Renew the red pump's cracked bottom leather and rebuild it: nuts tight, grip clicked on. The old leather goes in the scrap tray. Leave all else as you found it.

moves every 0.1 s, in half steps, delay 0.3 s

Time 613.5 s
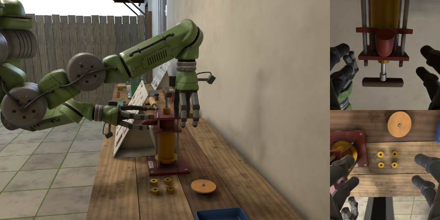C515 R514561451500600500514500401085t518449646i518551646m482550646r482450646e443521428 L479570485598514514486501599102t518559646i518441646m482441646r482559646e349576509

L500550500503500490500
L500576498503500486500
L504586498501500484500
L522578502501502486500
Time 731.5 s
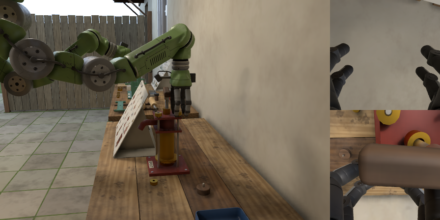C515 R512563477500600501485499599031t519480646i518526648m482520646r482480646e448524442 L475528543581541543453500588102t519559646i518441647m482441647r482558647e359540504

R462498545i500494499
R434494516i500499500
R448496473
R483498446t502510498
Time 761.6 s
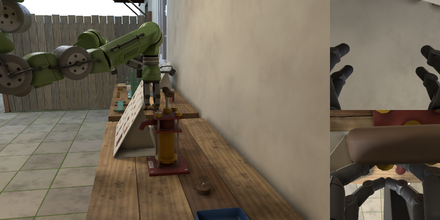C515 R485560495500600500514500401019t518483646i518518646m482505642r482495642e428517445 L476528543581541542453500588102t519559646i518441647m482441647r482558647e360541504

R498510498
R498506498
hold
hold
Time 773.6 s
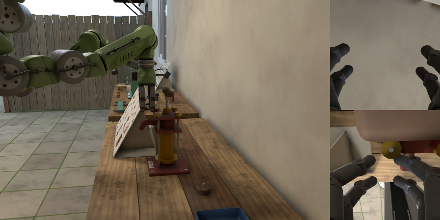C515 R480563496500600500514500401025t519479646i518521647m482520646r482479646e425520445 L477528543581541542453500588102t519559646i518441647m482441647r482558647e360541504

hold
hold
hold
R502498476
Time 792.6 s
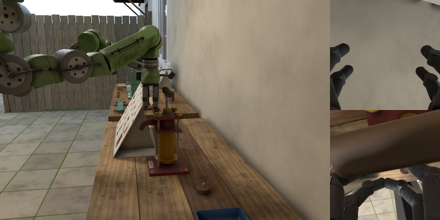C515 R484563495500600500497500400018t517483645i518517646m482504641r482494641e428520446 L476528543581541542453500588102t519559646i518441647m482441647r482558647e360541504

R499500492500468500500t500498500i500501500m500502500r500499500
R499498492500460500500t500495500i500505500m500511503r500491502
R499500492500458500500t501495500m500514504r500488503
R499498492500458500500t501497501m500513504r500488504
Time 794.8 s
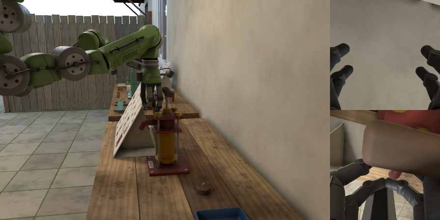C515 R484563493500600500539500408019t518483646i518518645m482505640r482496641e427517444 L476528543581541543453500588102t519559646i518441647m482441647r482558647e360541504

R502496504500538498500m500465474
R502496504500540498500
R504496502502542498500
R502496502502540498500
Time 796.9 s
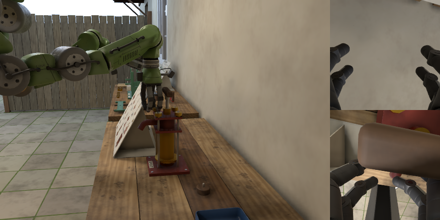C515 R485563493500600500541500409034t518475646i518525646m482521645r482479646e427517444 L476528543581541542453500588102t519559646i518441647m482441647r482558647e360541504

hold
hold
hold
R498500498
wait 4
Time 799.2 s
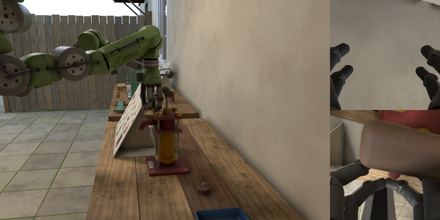C515 R484563493500600500539500408018t518483645i518517645m482505640r482496640e427517444 L476528543581541543453500588102t519559646i518441647m482441647r482558647e360541504

R502494504500538500500
R504494504502538500500
R504494502502532498500
R504496502500522498500
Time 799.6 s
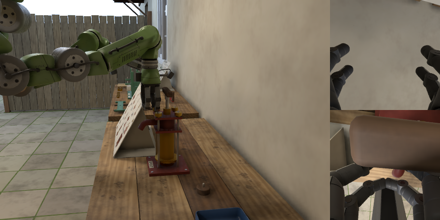C515 R484563494500600499524500403017t518484645i518517645m482505640r482496640e427518445 L476528543581541543453500588102t519559646i518441647m482441647r482558647e360541504

R504496500500516498500
R502494500500516498500
R502494500500516498500
R502496500500514498500
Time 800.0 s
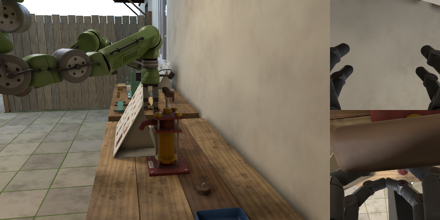C515 R484563495499600500505500400017t517483645i518517645m482505640r482496640e428519446 L476528543581541542453500588102t519559646i518441647m482441647r482558647e360541504

hold
hold
R500494498502506500500t501528485i499460476m500473482r500527482
R500494498502510500500t500510496i500484494m500490495r500510495
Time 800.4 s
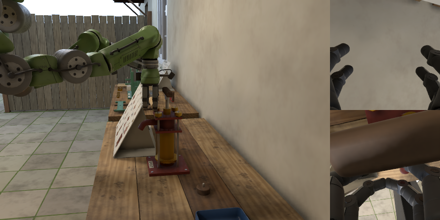C515 R484563495500600500497500400017t517483645i518517645m482505640r482496640e428520446 L476528543581541542453500588102t519559646i518441647m482441647r482558647e360541504

Rt500499500i500500501m500500501r500500501
R500496498500502498500i500501500m500501500r500499500
R498498498500498500500t501500499
R494498497500494500500i500500499
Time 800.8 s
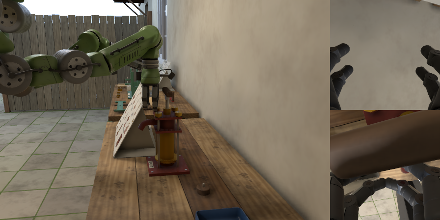C515 R484563495500600500493500400020t516482645i518518646m482506641r482495641e428520446 L477528543581541542453500588102t519559646i518441647m482441647r482558647e360541504

R482498494500490500500
R469498491500486500500t500501500
R463498483500484500500i500499499
R468498473500484500500i500499500m500504501r500496501
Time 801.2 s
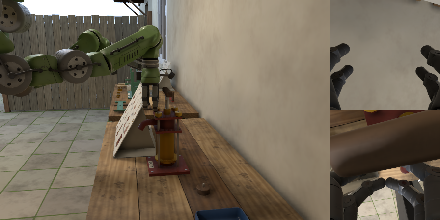C515 R484563495500600500496500400023t517480645i518520646m482508641r482493641e428519446 L477528543581541542453500588102t519559646i518441647m482441647r482558647e360541504

R482500452500484500500t501500501i500501501m500508503r500491503
R500500436500486500500t501499501i500502501m500510504r500489504
R517500443500490502500t501498501m500509504r500491504
R524500460498494502500r500494502
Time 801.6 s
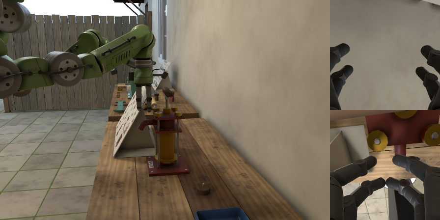C515 R478563491500600500507500400021t517481645i518519645m482509642r482492642e423521442 L476528543581541542453500588102t519559646i518441647m482441647r482558647e360541504

R518500480m500503501r500496501
Rm500502500
R498498500
Rm500501500
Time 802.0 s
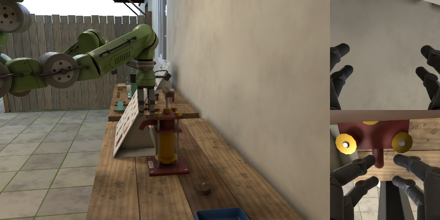C515 R481563481500600500514500401025t518480646i518520646m482519646r482481646e422521436 L476528543581541543453500588102t519559646i518441647m482441647r482558647e360541504

Ri500501500
hold
hold
hold
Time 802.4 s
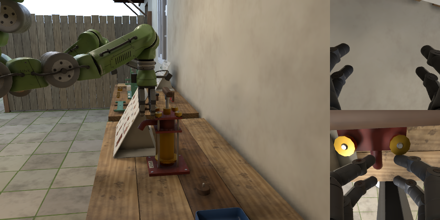C515 R481563481500600500514500401025t519479646i518521646m482521646r482480646e422521436 L476528543581541542453500588102t519559646i518441647m482441647r482558647e360541504

R505498466
R516498437
R539498445
R556500477
R542500520
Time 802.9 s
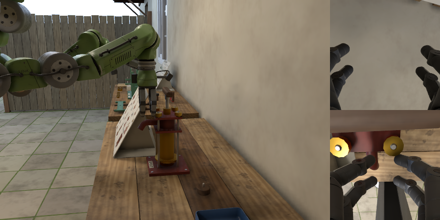C515 R482563477500600500514500401026t519479646i518521646m482521646r482480646e422521435 L476528543581541542453500588102t519559646i518441647m482441647r482558647e360541504

R511502551t502513498
R465500547t501510498
R440498517t500502499
R450498473t500499500i500492499
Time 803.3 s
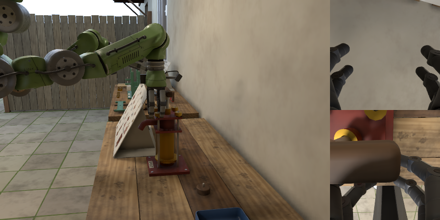C515 R490563476499600500514500401029t518476647i518521646m482521646r482480646e427519435 L476528543581541543453500588102t519559646i518441647m482441647r482558647e360541504

R485496446i500487498
R533498451i500494499
R558502481i500499500
R548502523
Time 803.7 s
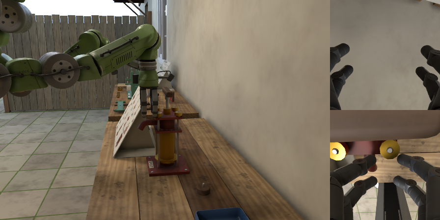C515 R483562475501600500514500401025t519480646i518522647m482521646r482479646e421521433 L476528542581541542453500588102t519559646i518441647m482441647r482558647e360541504

R517502550t501510498
R470502543t501508498i500501500
R438498514t500501500
R446496473i500493498
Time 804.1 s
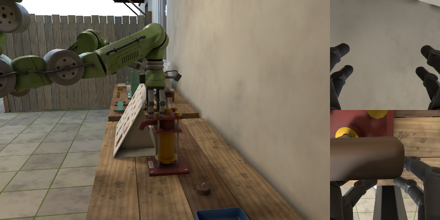C515 R490563476500600500515500401027t518477647i518520646m482521646r482479646e427519435 L476528543581541543453500588102t519559646i518441647m482441647r482558647e360541504

R483494448i500488498
R532496453i500495499
R560502481i500499500
R548502525
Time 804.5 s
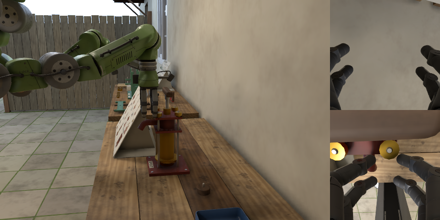C515 R483562475501600500514500401026t519480647i518521646m482521646r482479646e421521433 L476528542581541542453500588102t519559646i518441647m482441647r482558647e360541504

R521502550t502507498
R476506546t502508498
R444500517t501502499i500499500
R448498475t501500500i500493499
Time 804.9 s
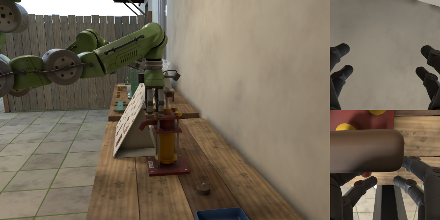C515 R489563478500600499515500401028t518478647i518522647m482521646r482479646e428519437 L476528543581541543453500588102t519559646i518441647m482441647r482558647e360541504

R479494446i500488498
R526496452
R556500481i500498500
R548502525i500501500
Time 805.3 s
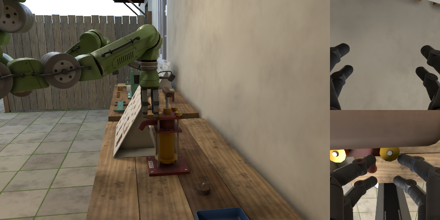C515 R483563476500600500514500401028t519480646i518524647m482521646r482479646e422521435 L477528542581541542453500588102t519559646i518441647m482441647r482558647e360541504

R524502546498500498500t502509498
R496504526500488500500t501509498
R479498486502476498500t500501500
R476494474502470498500
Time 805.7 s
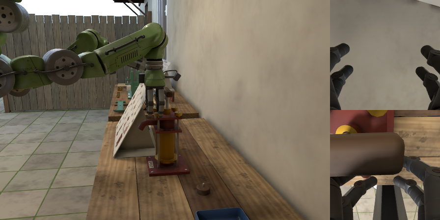C515 R489562476500600500515500401028t518477647i518520646m482521646r482479646e427519435 L475528543581541543453500588102t519559646i518441647m482441647r482558647e360541504

R485494485500468498500
R497498494500466500500
R504502496500468502500
R507502495500468500500
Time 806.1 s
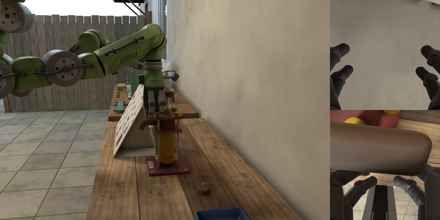C515 R487562475501600500534500406027t519479647i518521646m482521646r482479646e424519434 L476528542581541543453500588102t519559646i518441647m482441647r482558647e360541504

R505500494500470500500
R498498496500480500500
hold
hold
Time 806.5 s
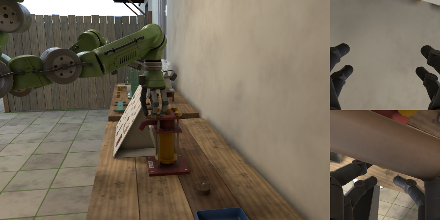C515 R488563475500600500553500415026t519479647i518521646m482521646r482479646e425518434 L477529543581541542453500588102t519559646i518441647m482441647r482558647e360541504

hold
R498498498500502500500t500503500i500497500m500498500r500501500
R498500498500504500500t500505500i500495500m500496500r500507500
R498500498500504500500t500505500r500504500
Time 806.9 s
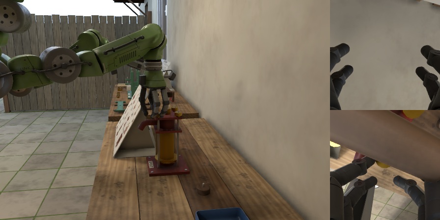C515 R488563475500600500558500418026t519479647i518521646m482521646r482479646e424517434 L476528543581541543453500588102t519559646i518441647m482441647r482558647e360541504

R496498498500504500500t500500499i500501500m500496501r500504501
R498500498500504500500m500496500r500504500
R498500500500504500500t500500499m500495500r500504500
Rt500513496i500482494m500485494r500514494
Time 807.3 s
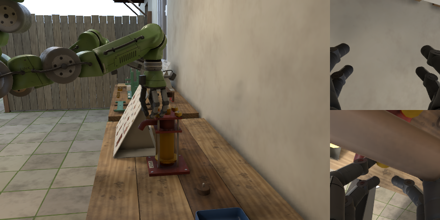C515 R488563475500600500556500417023t519481647i518520647m482517646r482484646e424517434 L476528543581541543453500588102t519559646i518441647m482441647r482558647e360541504

R498498500500506500500t500521492i500471488m500476488r500523488
R498498500500518500500t500520492i500472488
R496498504500532498500t500521491i500471487m500484491r500517491
R498498504500538498500t500525489i500467483m500479487r500521488
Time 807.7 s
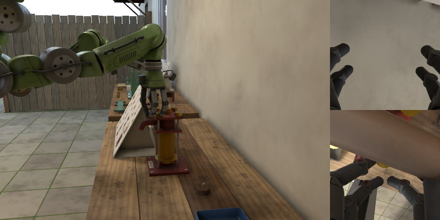C515 R487563475500600500554500416021t518482646i518519646m482507644r482493644e424518434 L476528543581541543453500588102t519559646i518441647m482441647r482558647e360541504

R498498504500540500500t501528486i500462479m500475483r500526484
R500498504500542500500t501531483i500458474m500470479r500529479
R501498506500542498500t501534480i500455470m500467475r500533475
R504498504500542498500t502536477i500452465m500463471r500536471
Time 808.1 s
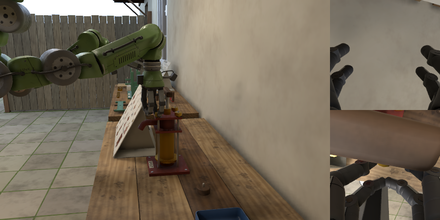C515 R487563475500600500535500406018t517483646i518517646m482505643r482495642e424519434 L476528543581541543453500588102t519559646i518441647m482441647r482558647e360541504

R504498504500540500500t502536476i500451463m500463469r500537470
R506498503500532500500
R506498501500522498500t502536477i499451464
R506496499500516498500
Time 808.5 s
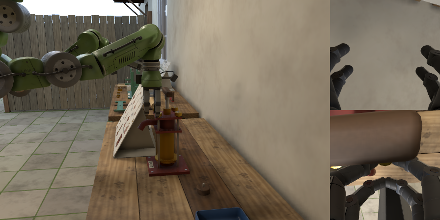C515 R486563477500600500507500400016t517484646i518517646m482505642r482496642e425521435 L476528543581541543453500588102t519559646i518441647m482441647r482558647e360541504

R500500498500500500500
Ri499451463
Ri499451463
Ri499451463
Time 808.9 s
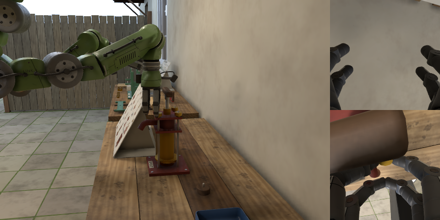C515 R486563478499600500495500400016t516485645i518517646m482505642r482496642e425521436 L476528543581541543453500588102t519559646i518441647m482441647r482558647e360541504

Ri498451464
Rt502532481i498454469m500466474r500534474
R506500497500504498500t501516493i499476489m500482490r500517490
R510498497500508498500t500499500i500499500m500499500r500501500
R510500497i500501500m500501500r500499500
Rt500500499i500501500m500501500r500499500
